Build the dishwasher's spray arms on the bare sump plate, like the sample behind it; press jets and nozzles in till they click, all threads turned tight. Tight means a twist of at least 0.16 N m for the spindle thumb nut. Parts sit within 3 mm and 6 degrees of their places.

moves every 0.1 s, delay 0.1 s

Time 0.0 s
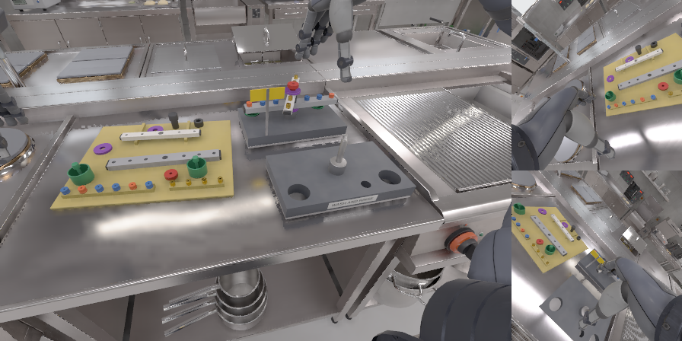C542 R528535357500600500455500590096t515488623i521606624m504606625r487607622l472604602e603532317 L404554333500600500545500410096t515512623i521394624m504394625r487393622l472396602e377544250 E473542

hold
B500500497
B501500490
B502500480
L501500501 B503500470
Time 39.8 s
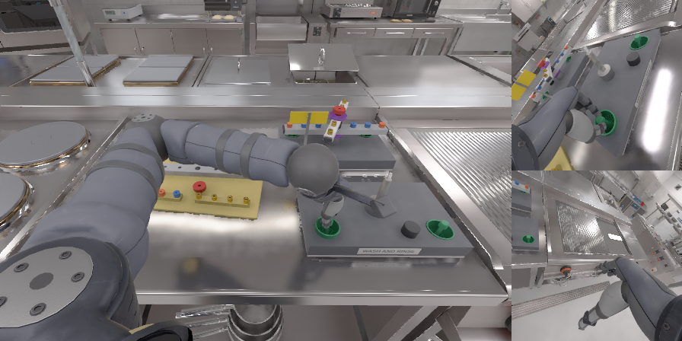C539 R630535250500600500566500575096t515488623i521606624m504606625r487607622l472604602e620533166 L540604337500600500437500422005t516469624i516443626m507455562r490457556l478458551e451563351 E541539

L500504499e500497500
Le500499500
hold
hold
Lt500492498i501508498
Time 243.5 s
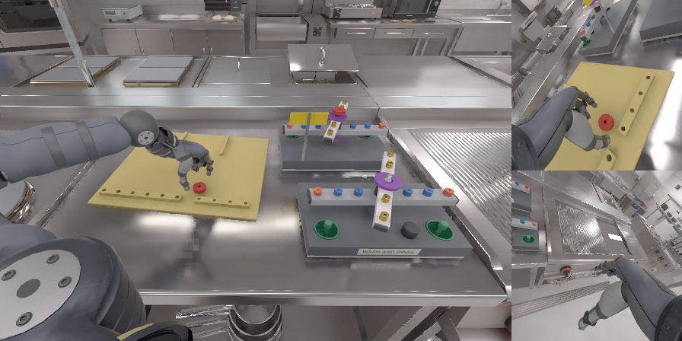C539 R629536250500600500566500575096t515488623i521606624m504606625r487607622l472604602e620533165 L462610377500600500437500422041t515491624i514415626m506457574r491460565l479461560e387554305 E541539

L500515498
L500515499i500504500
L500511499t500496500i500504500
L500505500i500504500
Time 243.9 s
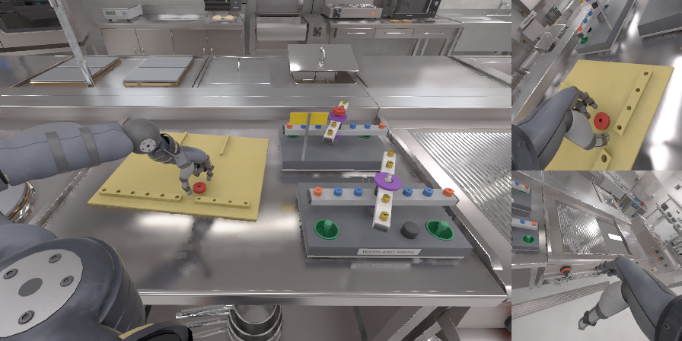C539 R629536250500600500566500575096t515488623i521606624m504606625r487607622l472604602e620533165 L462615376500600500437500422034t515487624i515419626m506457574r491460565l479461560e387553306 E541539

Lt500497500i500505500
Lt500497500i500506500
Lt500496500i500506500
Lt500496500i500507500
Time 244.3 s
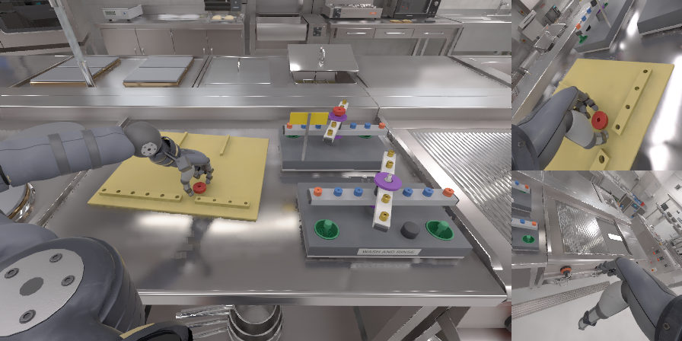C539 R629536250500600500566500575096t515488623i521606624m504606625r487607622l472604602e620533165 L462616376500600500437500422028t514483624i515424626m506457574r491460565l479461560e387553306 E541539

Lt500496500i500507500
Lt500496500i500507500
Lt500496500
Li501505499
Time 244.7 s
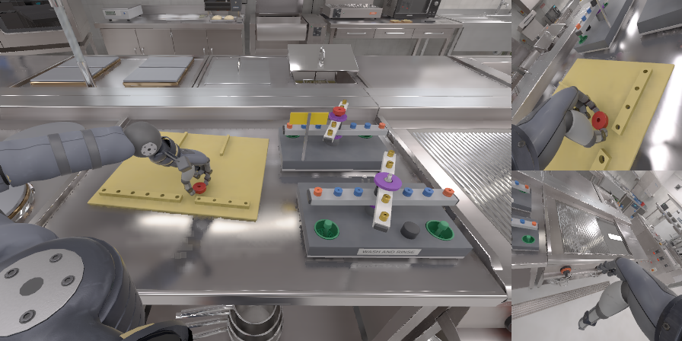C539 R630536250500600500566500575096t515488623i521606624m504606625r487607622l472604602e620533165 L462616376500600500437500422021t515480625i515431626m507457574r491460565l479461560e387553306 E541539

Lt501492499i502509498m500500498r499499498l500499498
L500497500t501488497i502513496m500500497r500500497l501500497e499503500
L501493499m500500497r500500497l501500497e499504499
L508486498500499500500t501486497i501513496m500500497r500500497l501500497
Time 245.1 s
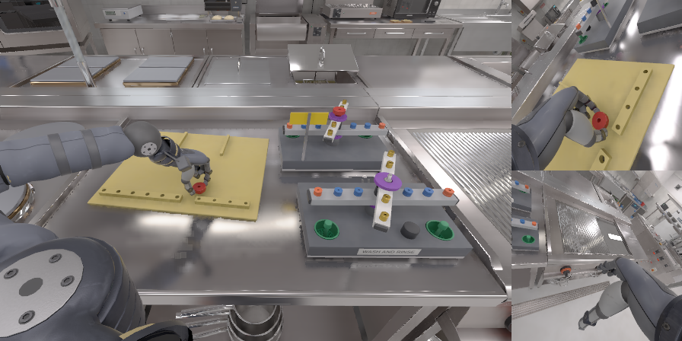C539 R629536250500600500566500575096t515488623i521606624m504606625r487607622l472604602e620533165 L462616376500600500437500422019t515479625i515433626m507456572r490460564l479461558e387554306 E541539

L518479496500498500500m500500497r500500497
L532476492500496500500t502487498i502512497m500500497r500500497l500500498
L544476489500495500500m500500497r500500497l500500498
L549477489500494500500
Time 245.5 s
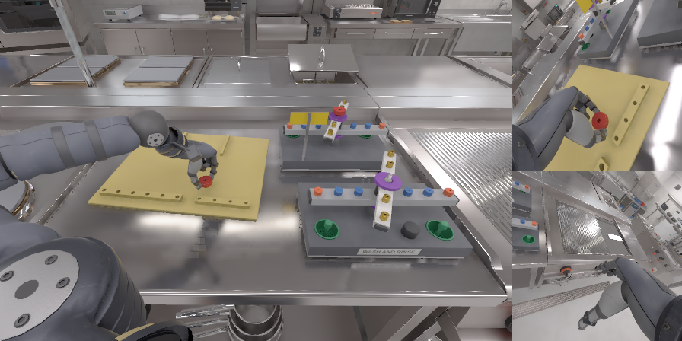C539 R630536250500600500566500575096t515488623i521606624m504606625r487607622l472604602e620533165 L470607374500600500440500420019t514479624i515434625m507456568r490460560l479461555e389554309 E541539

L550479489500494500500i501512497m500500497r500499498l500499498
L550480488500494500500
L550480488500493500500
L550481488500493500500m500499498r499499499l500499499
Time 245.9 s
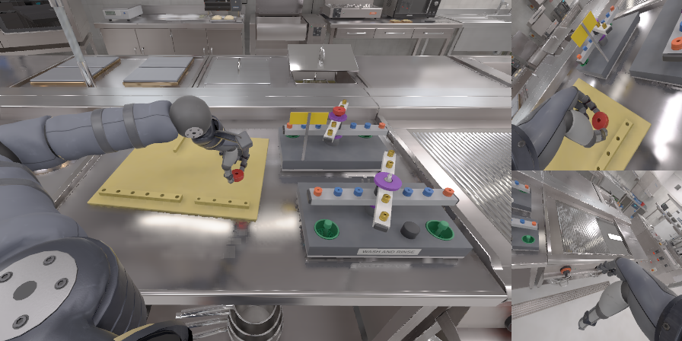C539 R629536250500600500566500575096t515488623i521606624m504606625r487607622l472604602e620533165 L495597368500600500449500414019t515479624i515433625m507456565r491459557l479460552e406554330 E541539

Re500500500 L550482488500493500500e550491538
L551482488500493500500e554488534
L551482488500493500500r500498499l500499499e557486529
L551483487500493500500e561487524
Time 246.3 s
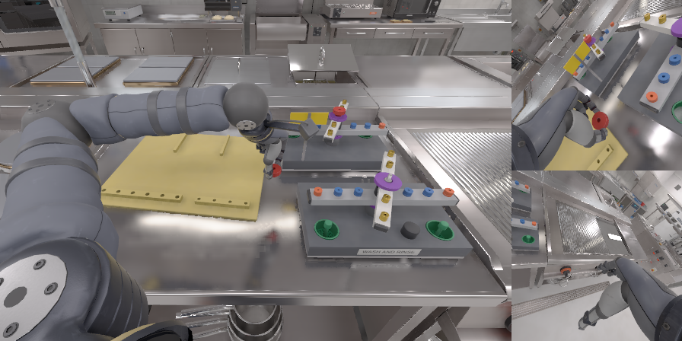C539 R629536250500600500566500575096t515488623i521606624m504606625r487607622l472604602e620533165 L515589363500600500457500410020t515479624i515433625m507455563r490459557l478459552e423551342 E541539

L550483487500493500500
L551484487500493500500
L551485488500493500500
L551485488500494500500
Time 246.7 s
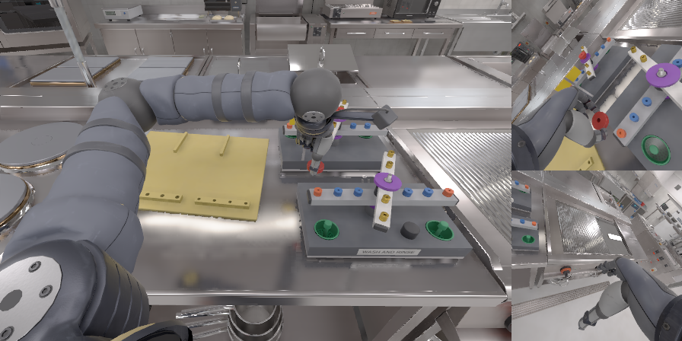C539 R629536250500600500566500575096t515488623i521606624m504606625r487607622l472604602e620533165 L537582358500600500468500405020t515479624i515433625m507455563r490457556l478458551e450545351 E541539

L551486487500494500500e559486496
L552487487500494500500e558486491
L549490488501495499500e553490488
L538499490501497499500
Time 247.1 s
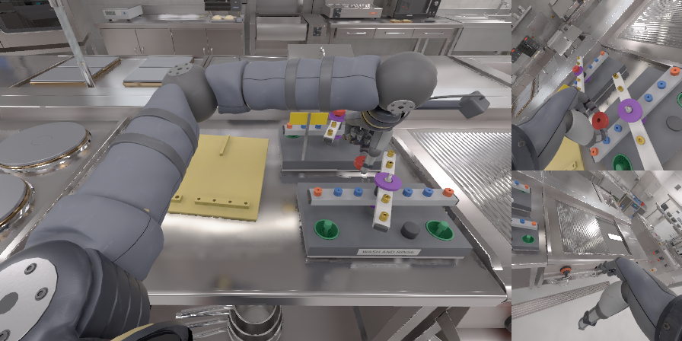C539 R629536250500600500566500575096t515488623i521606624m504606625r487607622l472604602e620533165 L560576352499600499477499403020t515479624i515433625m507455563r490457556l478458551e477539349 E541539

L524506494
L510506498500499500500
L502503500
L499500500500500499500
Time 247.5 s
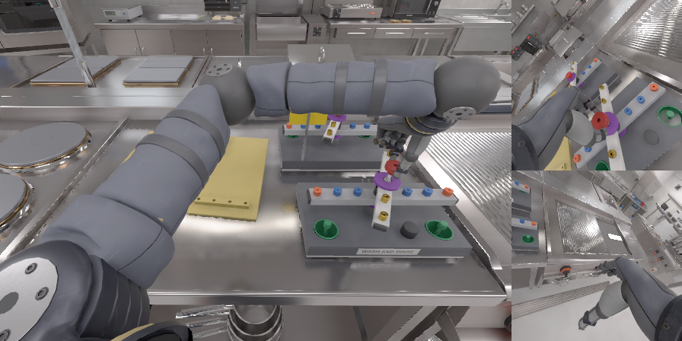C539 R629536250500600500566500575096t515488623i521606624m504606625r487607622l472604602e620533165 L572577349499600500480500402020t515479624i515433625m507455563r490457556l478458551e489539346 E541539

hold
hold
L500500500
L499501501
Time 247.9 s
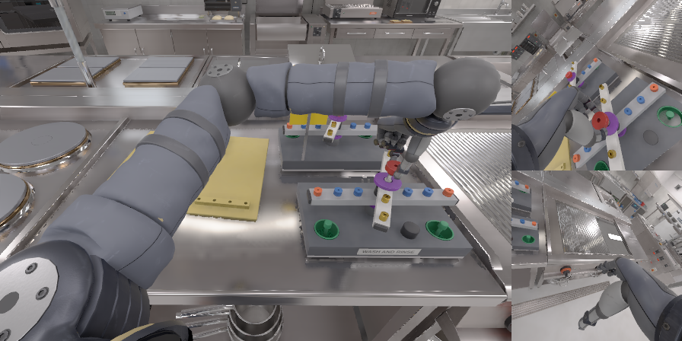C539 R629536250500600500566500575096t515488623i521606624m504606625r487607622l472604602e620533165 L572577349500600500480500402020t515479624i515433625m507455563r490457556l478458551e489539346 E541539

L499502502
L499503502
L500504501
L500505500
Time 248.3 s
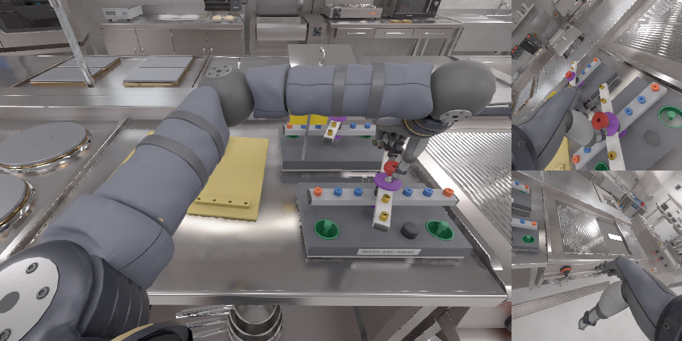C539 R630536250500600500566500575096t515488623i521606624m504606625r487607622l472604602e620533165 L572578350500600500480500402020t515479624i515433625m507455563r490457556l478458551e489540346 E541539

L500506500
L500506500
L500505500
L500505500
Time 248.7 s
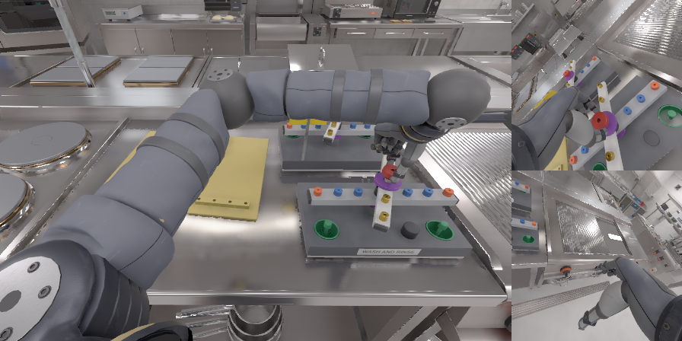C539 R630536250500600500566500575096t515488623i521606624m504606625r487607622l472604602e620533165 L572581350500600500480500402020t514479624i515433625m507455563r490457556l478458551e489541346 E541539

L500505500
L500500500
hold
hold
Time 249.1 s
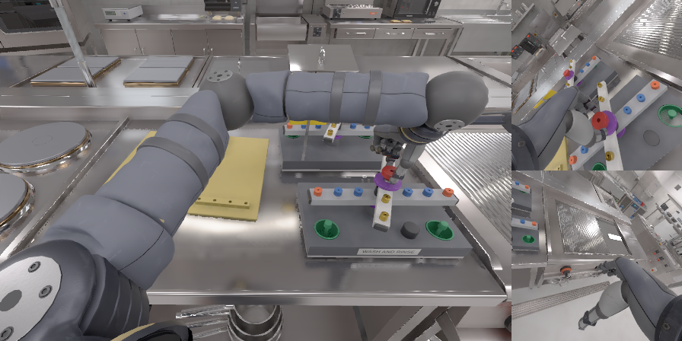C539 R629536250500600500566500575096t515488623i521606624m504606625r487607622l472604602e620533165 L572581350500600500480500402020t515479624i515433625m507455563r490457556l478458551e489542347 E541539

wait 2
Lt502486497
hold
L500501500
L500502500500502500500
L500502500500509500500
L501502500500515500500
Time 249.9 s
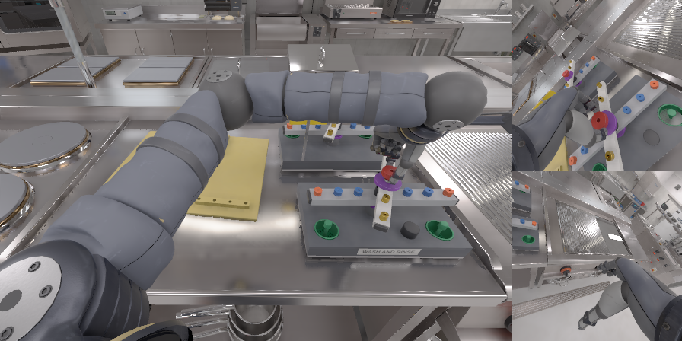C539 R630536250500600500566500575096t515488623i521606624m504606625r487607622l472604602e620533165 L572581350500600500478500403019t515478624i515433625m507455563r490457556l478458551e489542347 E541539

L501502500500518500500
L500501500500519500500
L500501500500519500500
L501502500500519500500t500487498
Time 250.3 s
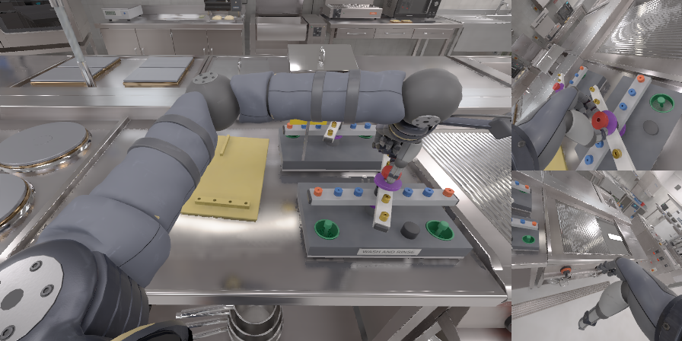C539 R630536250500600500566500575096t515488623i521606624m504606625r487607622l472604602e620533165 L572581350500600500452500412019t516478624i515433625m507455563r490457556l478458551e483543349 E541539

L501502500500519500500
L500502500500519500500e486502503
L500502500499519500500
L500502500499519500500
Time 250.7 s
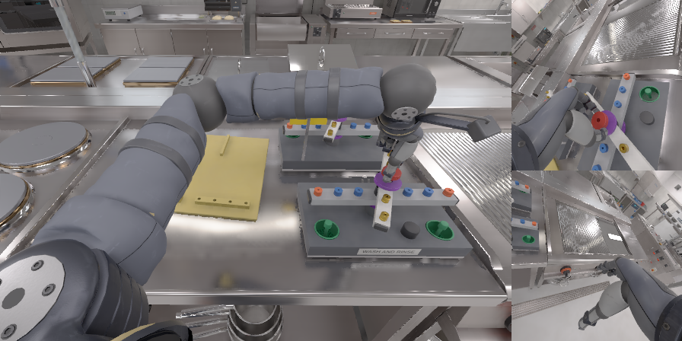C539 R630536250500600500566500575096t515488623i521606624m504606625r487607622l472604602e620533165 L572581350500600500430500429019t515479624i515433625m507455563r490457556l478458551e477545350 E541539

L500502500500519500500
L500501500500517500500
L500501501500511500500
L500502501
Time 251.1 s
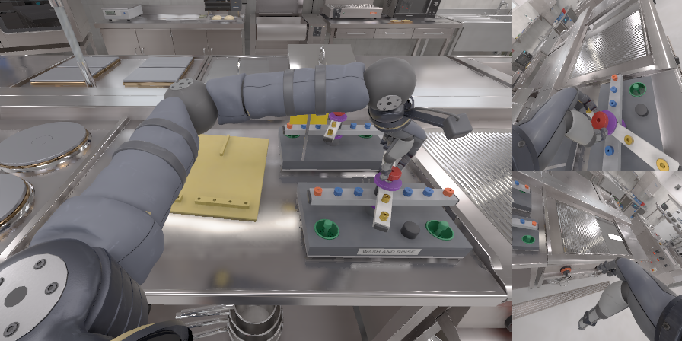C539 R630536250500600500566500575096t515488623i521606624m504606625r487607622l472604602e620533165 L572581350500600500414500449019t515479624i515433625m507455563r490457556l478458551e473547351 E541539

hold
hold
L496501492t500491498i501509498
L493501483t500497500i500503500
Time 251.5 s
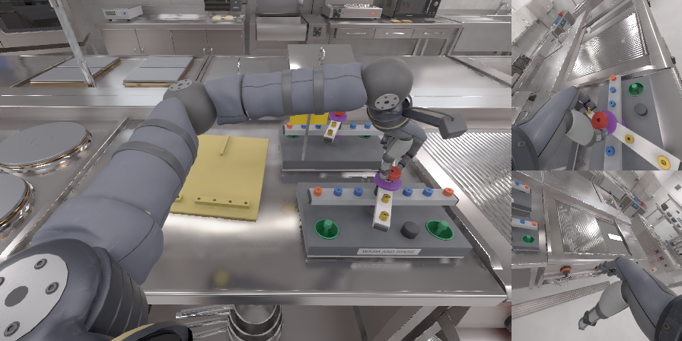C539 R630536250500600500566500575096t515488623i521606624m504606625r487607622l472604602e620533165 L572581349500600500413500451019t515478624i515432626m507455563r490457556l478458551e472547351 E541539

L491501480t500504501i500502500
L487501482t500508501i501503499
L484501488t500508500i501503499
L482502494t500506500i500501499m500500501e486497501
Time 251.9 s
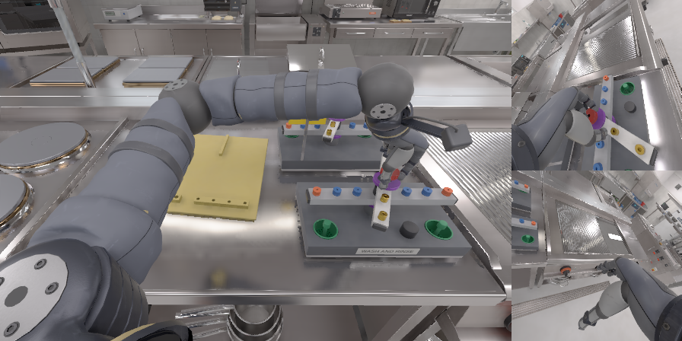C539 R629536250500600500566500575096t515488623i521606624m504606625r487607622l472604602e619533166 L568581342500600500413500451024t515480625i515426626m507455563r490457556l478458551e470547352 E541539

L482501499t500512500i500489499m500501505r500501502l500500503
L483500503t501512500i500483499m500500506r500502506l500501504
L485500508t500508500i499483499m500500506r500501504l501502506
L487500513i497486498m499500506r500503504l501502503
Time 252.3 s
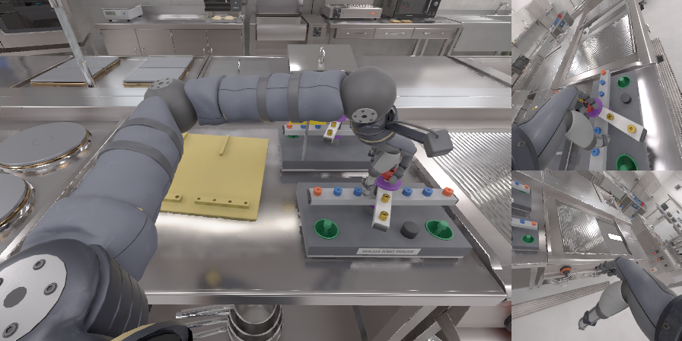C539 R629536250500600500566500575096t515488623i521606624m504606625r487607622l472604602e620533166 L562581340500600500412500452040t515492625i518418626m507456568r490459560l478459554e464547352 E541539

L491500517i498487498r500502504l500501502
L496500520i497486498m500501503l500500502
L504501520i496483499
L511502517i495480499m500500501r500499501
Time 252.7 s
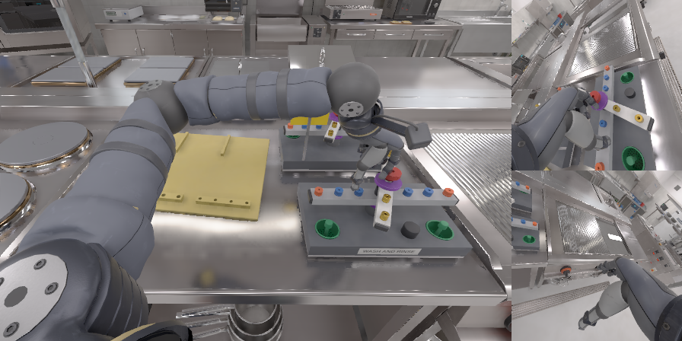C539 R630535250500600500566500575096t515488623i521606624m504606625r487607622l472604602e621533166 L559581345500600500412500452040t514494625i518421625m506457574r490461564l478460558e461547353 E541539

L517503510i495478498r500499501l501500501
R505502500 L521502502i498482497r500499501
R503501497 L518500495i500493498r500500501l500501501
L511499492i503507502r500500501l500501501
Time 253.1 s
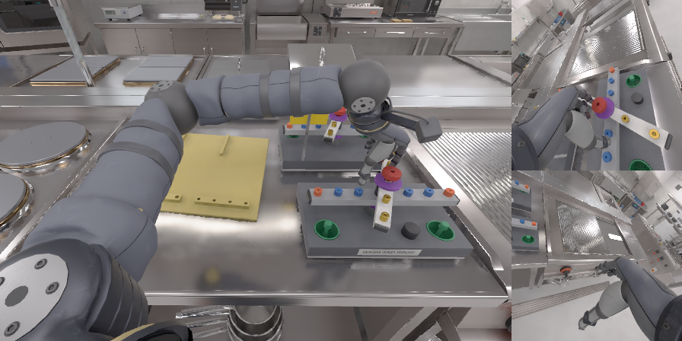C539 R630536250500600500566500575096t515488623i521606624m504606625r487607622l472604602e619533165 L565582347499600500413499451051t514494625i512399623m506456574r490460565l479460559e465547352 E541539

R497498500 L504499491i503513503
L502499489
R500500502 L499500488i501507501
L496500487i501508501
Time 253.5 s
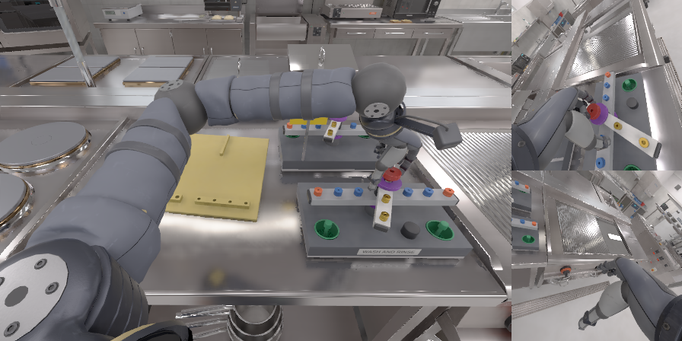C539 R630536250500600500566500575096t515488623i521606624m504606625r487607622l472604602e620533165 L567581343500600500413500451047t514494625i514407625m506456574r490460566l479461560e469547351 E541539

L491500489i501510500
L486500493i501510500
L484500498i500510500
L485500504e486496500
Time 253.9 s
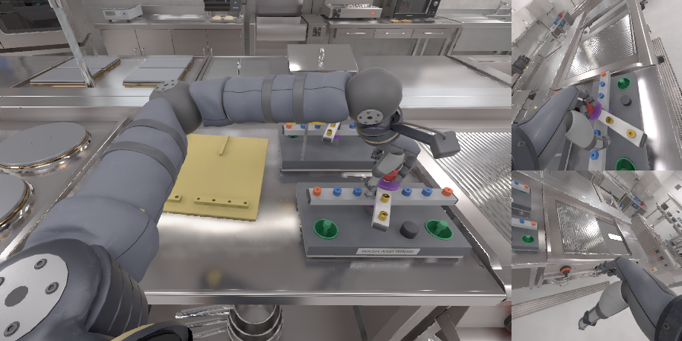C539 R630536250500600500566500575096t515488623i521606624m504606625r487607622l472604602e620533166 L563581340500600500413500451044t514494625i516413625m506456574r490460566l479461560e466547352 E541539

R499500501 L487500509e486497500
L490501512i498501500
L494501515i498498500
L499501517i497495500
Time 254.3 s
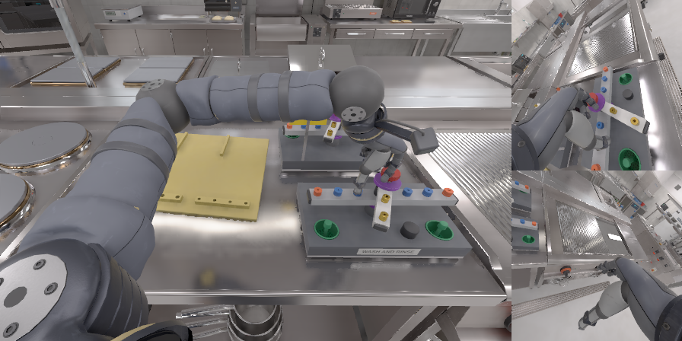C539 R630536250500600500566500575096t515488623i521606624m504606625r487607622l472604602e620533166 L559581342500600500413500451039t514494625i516422625m506456574r490460566l479461560e461547352 E541539

L505501516i498492500
L510502513t501500500i498488500
L514502507i499485500
L517502502i499483499
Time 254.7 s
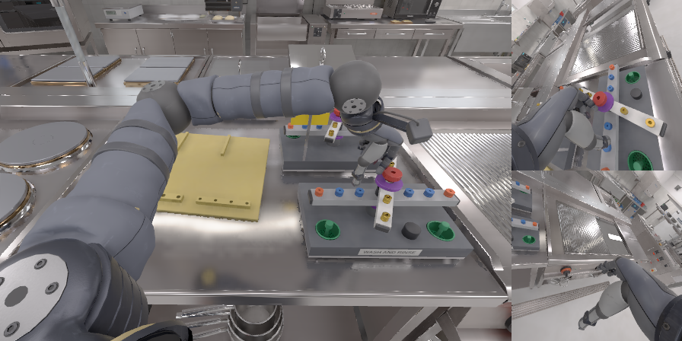C539 R630536250500600500566500575096t515488623i521606624m504606625r487607622l472604602e621533165 L561581348500600500413500450039t515493625i514423625m506456574r490460566l479461560e462548352 E541539

R503501498 L518501495i501486499
L516500489i503492499
L509499487i503498500
R498499500 L502499488i502504501
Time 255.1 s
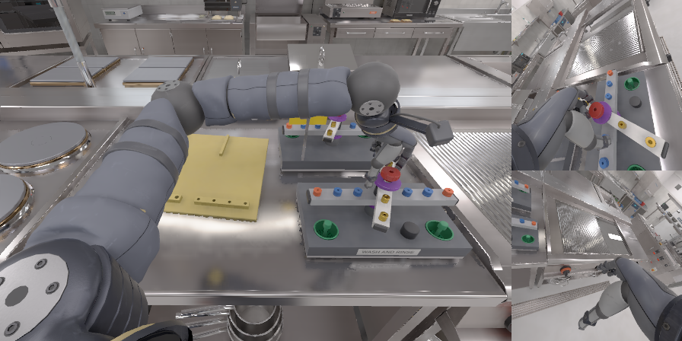C539 R630536250500600500566500575096t515488623i521606624m504606625r487607622l472604602e619533165 L567582345500600500413500451047t515493625i515406624m506456574r490460566l479461560e467547352 E541539

L497500489i500507501
R499500502 L495500489
L492500490i500507501
L488500493i500509501
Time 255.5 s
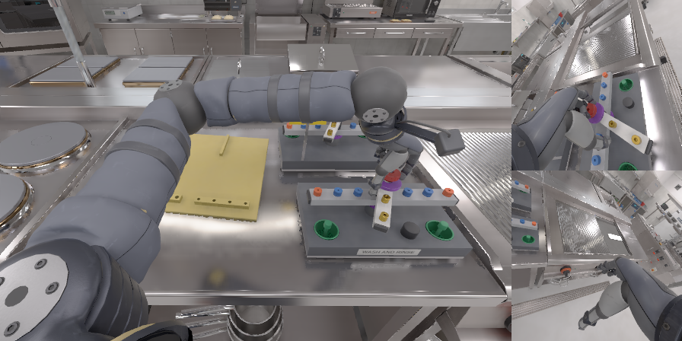C539 R629536250500600500566500575096t515488623i521606624m504606625r487607622l472604602e620533165 L566582341500600500413500451047t515493625i515407625m506456574r490460566l479461560e468547351 E541539

L485500498i500510501
L484500503i499509500
L486501509
L490501514i498502499e487499500
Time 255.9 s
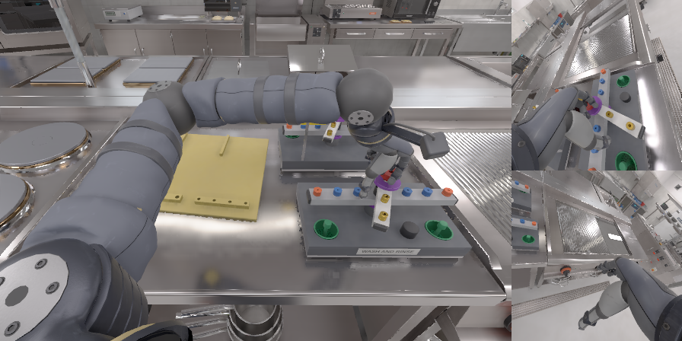C539 R629536250500600500566500575096t515488623i521606624m504606625r487607622l472604602e620533166 L561582340500600500413500451041t515493625i517418626m506456574r490460566l479461560e464548352 E541539

L495501516i497499500e490498500
L500501516i497495500
L505501515i497492500
L510502513i498489500
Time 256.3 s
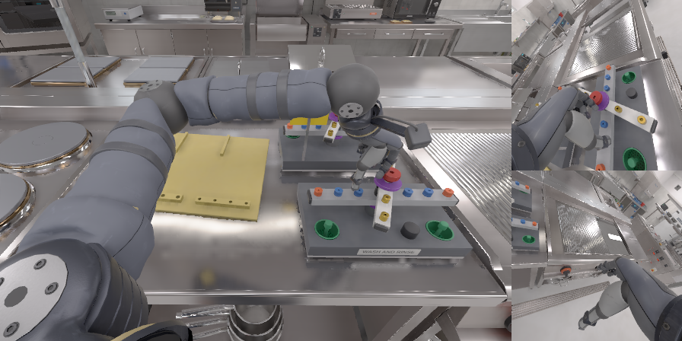C539 R629536250500600500566500575096t515488623i521606624m504606625r487607622l472604602e620533166 L559581346500600500413500451038t515493625i515424625m506456574r490460566l479461560e460547352 E541539

L514502508i499486500
L517502502i500484499
R503501499 L518501495i501486499
L516500490
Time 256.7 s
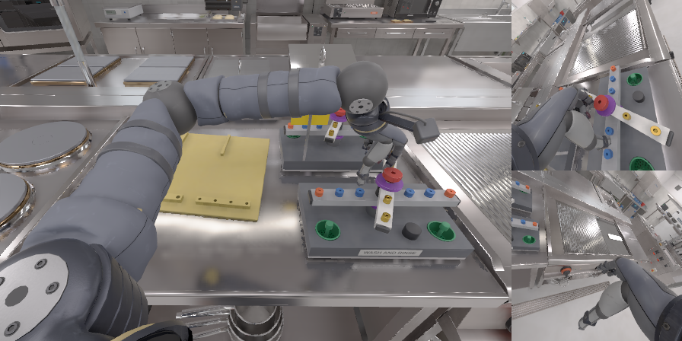C539 R629536250500600500566500575096t515488623i521606624m504606625r487607622l472604602e620533165 L564582348500600500413500450045t515493625i512411625m506456574r490460566l479461560e464548351 E541539

L508499492i503498500
Li502504501
Li501506501
Li500507501
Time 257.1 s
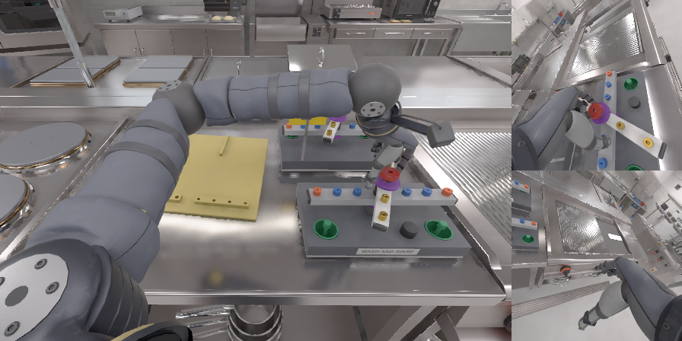C539 R629536250500600500566500575096t515488623i521606624m504606625r487607622l472604602e620533165 L567582346500600500413500451047t515493625i515407625m506456574r490460566l479461560e467547352 E541539

Li500507501
Li500507501
L499500499i500507500
L500501495i500508500
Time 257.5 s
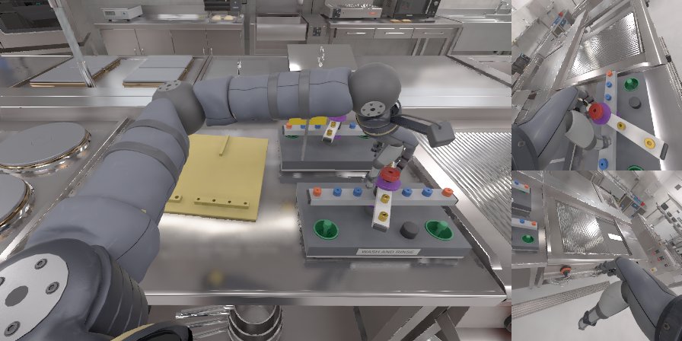C539 R629536250500600500566500575096t515488623i521606624m504606625r487607622l472604602e620533165 L567582346500600500413500451045t515493625i515410625m506456574r490460566l479461560e467547352 E541539

L501501489i500509500
L499500485
L495500485i501510500
L490500488i501511500
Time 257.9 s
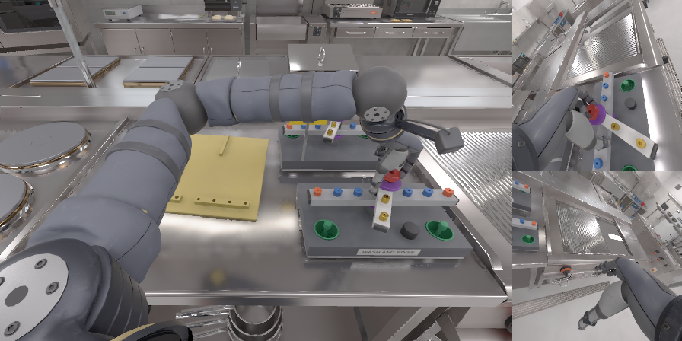C539 R629536250500600500566500575096t515488623i521606624m504606625r487607622l472604602e619533165 L567582341500600500413500451045t515493625i515411625m506456574r490460566l479461560e468547351 E541539

L486500493i500510500
L485500499
L486501504i499503500
R500500501 L488501507i499499500
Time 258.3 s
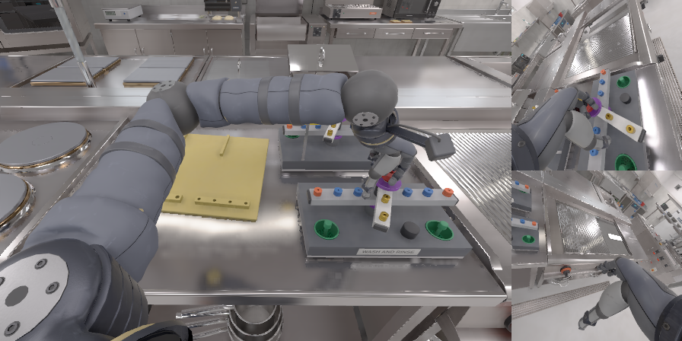C539 R629536250500600500566500575096t515488623i521606624m504606625r487607622l472604602e620533165 L562582340500600500413500451040t515493625i516421625m506456574r490460566l479461560e465548352 E541539

L491501510i499496500
L495500514i499495500e490498500
L499501516i499493500
L505501515i498490500
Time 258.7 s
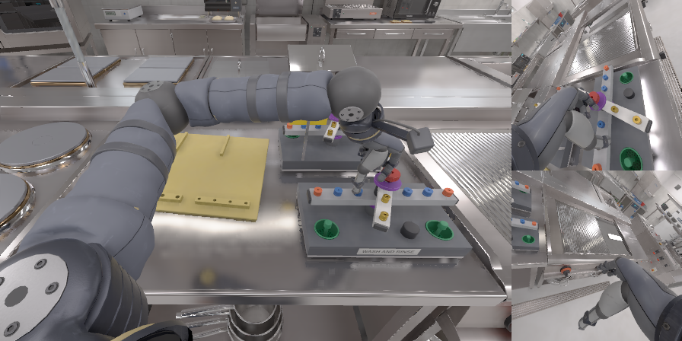C539 R630536250500600500566500575096t515488623i521606624m504606625r487607622l472604602e620533166 L559582344500600500413500451038t515493625i516424625m506456574r490460566l479461560e460548352 E541539

L510501513i498487500
L515502508i499484500
L518502502i500482500
R503501499 L519501495i502485499
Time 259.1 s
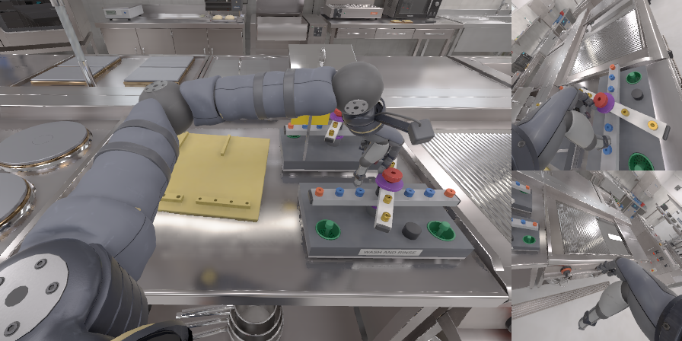C539 R630536250500600500566500575096t515488623i521606624m504606625r487607622l472604602e621533165 L563582348500600500413500450044t515493625i512412625m506456574r490460566l479461560e464548351 E541539

L516500489i503492499
L510499487i503498500
L504499488i501506501
L499500489i500508501
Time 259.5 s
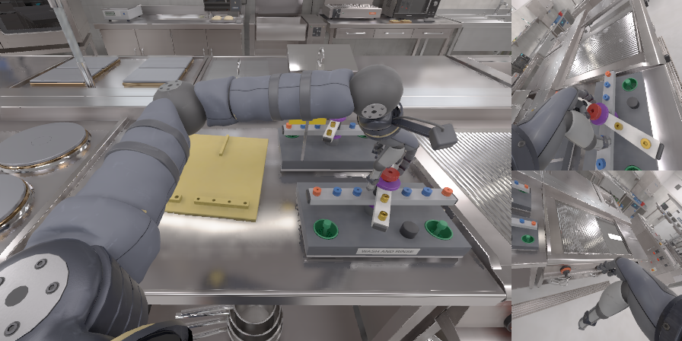C539 R630536250500600500566500575096t515488623i521606624m504606625r487607622l472604602e620533166 L567582344500600500413500451047t515493625i516406625m506456574r490460566l479461560e468547352 E541539

L495500489i500507501
L492500490i500506500
L488500492
L486500497i499508500
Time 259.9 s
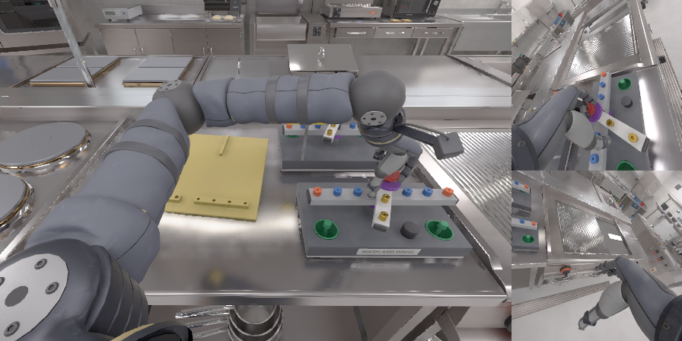C539 R629536250500600500566500575096t515488623i521606624m504606625r487607622l472604602e619533165 L565582340500600500413500451046t515493625i516409625m506456574r490460566l479461560e467547352 E541539

L486500502i498508500
L490500504
hold
Li498500500
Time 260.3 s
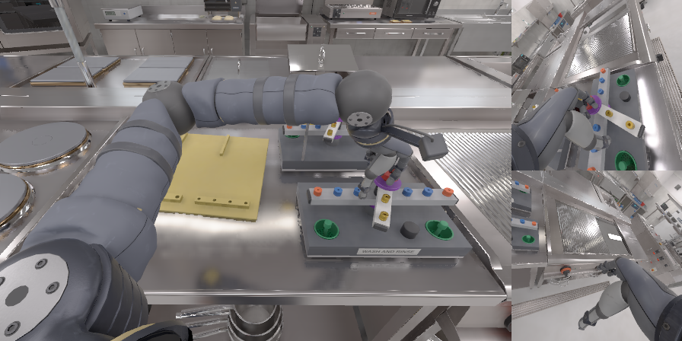C539 R630536250500600500566500575096t515488623i521606624m504606625r487607622l472604602e620533165 L561582340500600500413500451041t515493625i516418625m506456574r490460566l479461560e463548352 E541539

Li498498500
Li498497500
L499500502t500498500i499502500
L497498499t500497500i500502500
L496495497500498500500t500496500i500501500e497494500
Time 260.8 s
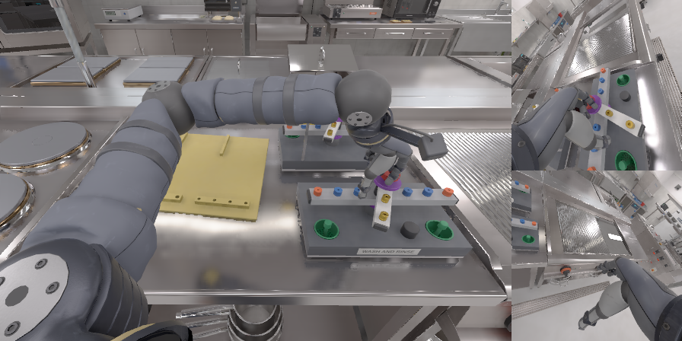C539 R630536250500600500566500575096t515488623i521606624m504606625r487607622l472604602e620533165 L561582340500600500413500451040t515492625i515419625m506456574r490460566l479461560e463548352 E541539

L503491501500494500500e506490499
L512490509500489500500t499496500
L521492517500487500500t500499500i501503500
L525496522500487500500t500494499i500505499m500500498r500500498l500500498
